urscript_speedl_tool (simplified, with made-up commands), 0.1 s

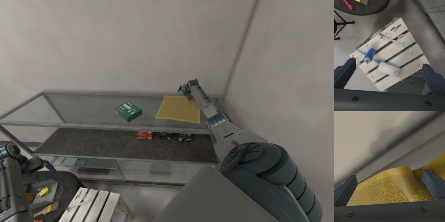R 156 544 914, -13 76 64, 82 44 -35, 110. L -625 627 252, 0 100 0, 75 0 67, 110. Camera 1617, 0 62 78, 100 0 0

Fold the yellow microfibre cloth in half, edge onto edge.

right: speedl(in_tool([0.023, 0.072, -0.041, -0.38, -0.50, -0.25]), a=5)
right: rq_move(0)
left: speedl(in_tool([0.000, 0.000, 0.000, 0.00, 0.00, 0.00]), a=5)
left: rq_move(0)
